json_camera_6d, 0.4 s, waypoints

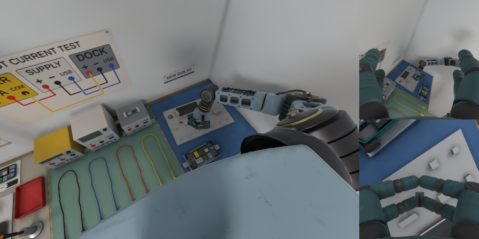R 93 43 746, -17 70 69, -98 -20 -4, 0, tips 19 -7 108, 19 7 108, -19 11 110, -19 -9 110. L -452 -65 115, 73 -56 40, 65 37 -67, 112, tips 19 66 131, 19 -66 131, -19 -66 131, -19 66 131. Base. Head -28 60. Camera 720, 0 -50 -87
{"right": {"position": [0.093, 0.043, 0.746], "rotation": [-0.106, 0.682, -0.724, -0.979, -0.197, -0.043], "gripper": 0.000, "thumb": [0.019, -0.007, 0.108], "index": [0.019, 0.007, 0.108], "middle": [-0.019, 0.011, 0.110], "ring": [-0.019, -0.009, 0.110]}, "left": {"position": [-0.452, -0.065, 0.115], "rotation": [-0.226, -0.745, -0.627, 0.648, 0.366, -0.668], "gripper": 0.112, "thumb": [0.019, 0.066, 0.131], "index": [0.019, -0.066, 0.131], "middle": [-0.019, -0.066, 0.131], "ring": [-0.019, 0.066, 0.131]}, "base": [0.000, 0.000, 0.000], "head": [-0.497, 1.049]}

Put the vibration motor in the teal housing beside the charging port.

{"right": {"position": [0.123, 0.066, 0.724], "rotation": [0.654, 0.602, -0.458, -0.754, 0.568, -0.330], "gripper": 0.000, "thumb": [0.019, -0.007, 0.108], "index": [0.019, 0.006, 0.108], "middle": [-0.019, 0.007, 0.107], "ring": [-0.019, -0.005, 0.107]}, "left": {"position": [-0.452, -0.065, 0.115], "rotation": [-0.226, -0.745, -0.628, 0.648, 0.366, -0.668], "gripper": 0.112, "thumb": [0.019, 0.066, 0.131], "index": [0.019, -0.066, 0.131], "middle": [-0.019, -0.066, 0.131], "ring": [-0.019, 0.066, 0.131]}, "base": [0.000, 0.000, 0.000], "head": [-0.496, 1.049]}
